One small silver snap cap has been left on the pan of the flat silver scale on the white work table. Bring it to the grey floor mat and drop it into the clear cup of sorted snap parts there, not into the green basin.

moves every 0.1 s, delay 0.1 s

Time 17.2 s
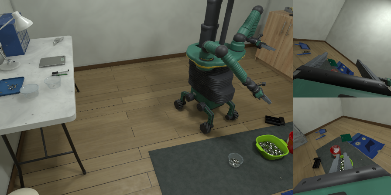C537 R743758582578560482477500403014e636663610 L807715738557511419425467443110e759633775

R499514501e500516500 L499514500e499516499
R500518500e500520500 L499518500e500520500
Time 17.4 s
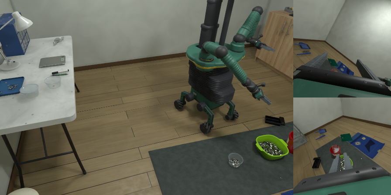C537 R743761582578560482477500403014e636667610 L807718738557511419425467443110e759636775

R500522500e501523499 L499522500e501523501
R499526500e502526499 L499526500e503526503
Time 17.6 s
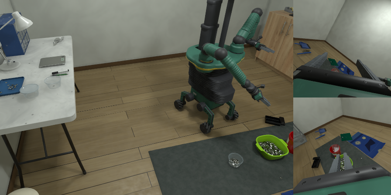C537 R744765582578560482477500403014e636671610 L807723738557511419425467443110e759641775

R499525500e501525499 L499525501e503526503
R499522501e500523500 L499521501e501523501
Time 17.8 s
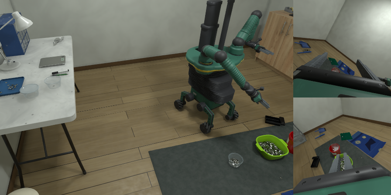C537 R743771582578560482477500403014e636677610 L807729738557511419425467443110e760647776

R499519500e500521500 L499519500e500521499
R499520500e500521500 L499520500e500521499
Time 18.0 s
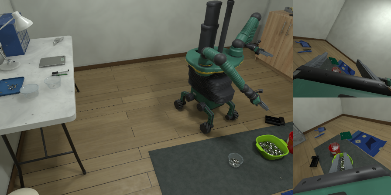C537 R743776582578560482477500403014e636681610 L807733738557511419425468443110e760651776

R499519500e500521500 L499519500e499520499
R499519501e500521500 L499519500e499521500
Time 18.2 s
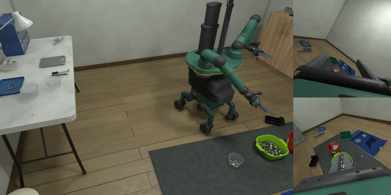C537 R743780582578560482477500403014e636686610 L807738738557511419425467443110e760656776

R499520500e500522500 L499520500e500522500
R500522500e501523500 L499521501e501523500
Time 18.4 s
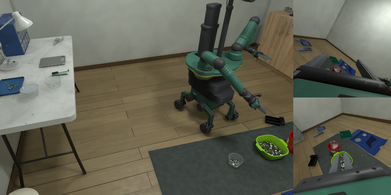C537 R743785582578560482477500403014e636691610 L807742738557511419425467443110e760660776

R500520500e501522500 L499520501e500521499
R499519501e500521500 L499519500e500521500
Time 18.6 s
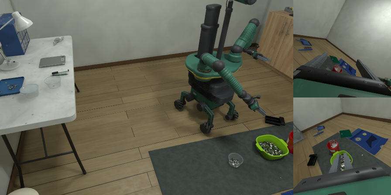C537 R744790582578560482477500403014e636695610 L807747738557511419425467443110e760665776

R499518501e500520500 L499518500e500520500
R500520500e500521500 L499519500e500521500
